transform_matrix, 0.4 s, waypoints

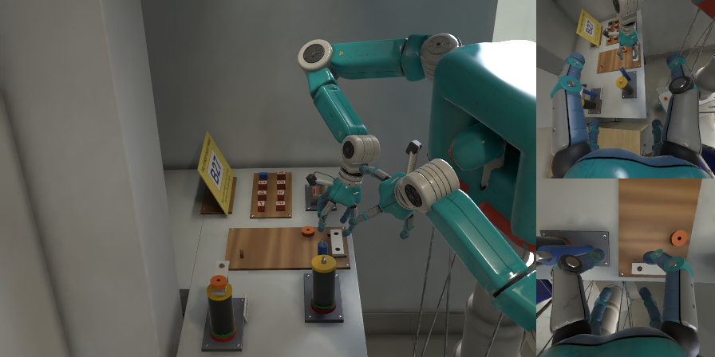R 326 -251 124, 27 -9 -96, -88 -43 -21, 72, tips 0 -45 124, 40 0 123, 0 40 123, -40 0 123. L 359 53 376, -5 -78 -63, -95 -16 27, 126, tips 0 73 123, 73 0 123, 0 -73 123, -73 0 123. Base. Camera 903 1018 1091, -26 -82 -51, -94 33 -4
right matrix: 0.398 -0.877 0.269 0.326 -0.897 -0.433 -0.086 -0.251 0.192 -0.207 -0.959 0.124; gripper: 0.072; thumb: 0.000 -0.045 0.124; index: 0.040 0.000 0.123; middle: 0.000 0.040 0.123; ring: -0.040 0.000 0.123
left matrix: 0.311 -0.949 -0.052 0.359 -0.611 -0.158 -0.776 0.053 0.728 0.273 -0.629 0.376; gripper: 0.126; thumb: 0.000 0.073 0.123; index: 0.073 0.000 0.123; middle: 0.000 -0.073 0.123; ring: -0.073 0.000 0.123
base: 0.000 0.000 0.000

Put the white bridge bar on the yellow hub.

right matrix: 0.414 -0.909 0.055 0.295 -0.910 -0.415 -0.006 -0.303 0.028 -0.047 -0.998 0.060; gripper: 0.055; thumb: 0.000 -0.038 0.123; index: 0.031 0.000 0.122; middle: 0.000 0.031 0.122; ring: -0.031 0.000 0.122
left matrix: 0.311 -0.949 -0.052 0.359 -0.611 -0.158 -0.775 0.053 0.728 0.273 -0.629 0.376
